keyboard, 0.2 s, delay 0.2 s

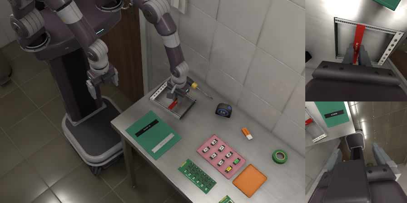R -211 1112 842, 0 100 0, -79 0 -62, 94. L 98 1358 962, 1 100 0, -78 1 62, 19. Camera 1403, -1 82 57, 100 2 0

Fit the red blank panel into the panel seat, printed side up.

L> d1 f4 x10
